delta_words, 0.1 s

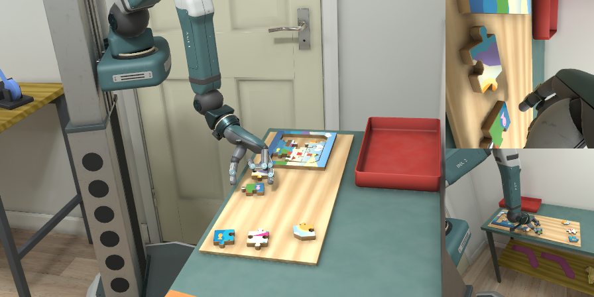R 4 657 1230, -10 73 -68, 99 -1 -16, 51, tips 15 2 125, 15 92 126, 6 44 74. Camera 699, -4 42 91, 99 10 0

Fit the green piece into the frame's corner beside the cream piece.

R down 3 tipaway 0 open 1t500502500i500499500m500500499
